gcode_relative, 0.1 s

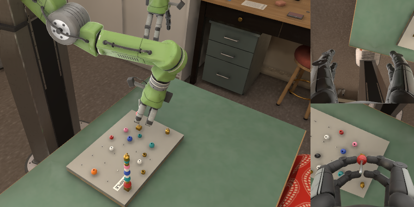R 438 -188 68, -28 -5 -96, -19 98 0, 16, tips 18 -16 130, 18 16 130, -18 10 128, -18 -10 128. L 373 112 223, 0 0 -100, 0 -100 0, 126, tips 18 74 147, 18 -74 147, -18 -74 147, -18 74 147. Base. Camera 700 -861 726, -24 73 -63, 94 34 4

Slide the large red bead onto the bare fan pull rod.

T1 G91 G1 X-0.1 Y-0.8 Z-10.0 A0.0 B0.0 C0.0 S1.1
T1 M100 (thumb) 0.0 -1.6 0.8
T2 G91 G1 X-0.6 Y0.0 Z0.3
